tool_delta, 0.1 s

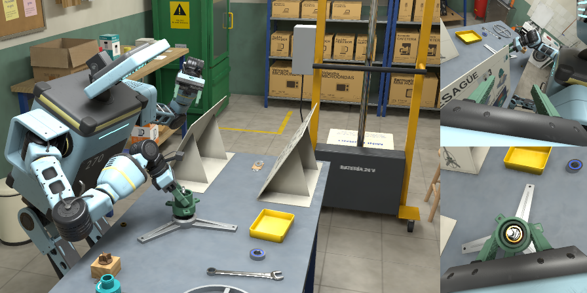R -122 753 1492, 56 82 10, 17 -1 -98, 59. L -135 546 1925, -12 45 -88, -96 -28 -1, 77. Base. Camera 847, 0 36 93, 100 0 0

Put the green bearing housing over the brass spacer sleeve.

R494500509500500500485 L500500500 B500500500
